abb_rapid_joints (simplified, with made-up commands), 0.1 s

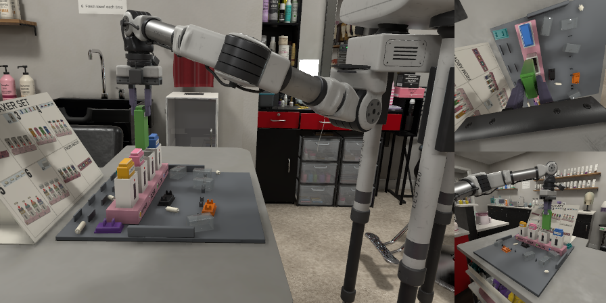R joints -35 107 81 82 74 101 43, 794 -78 230, 1 1 -100, -100 5 -1, 25. Torso joints 580. Base. Camera 589 871 379, -3 -96 -26, -100 3 2
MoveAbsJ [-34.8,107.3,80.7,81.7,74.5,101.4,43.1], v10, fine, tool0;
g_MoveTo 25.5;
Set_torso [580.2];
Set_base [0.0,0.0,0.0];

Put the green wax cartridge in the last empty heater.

MoveAbsJ [-36.7,106.9,80.2,84.3,74.1,101.1,42.7], v150, fine, tool0;
g_MoveTo 13.5;
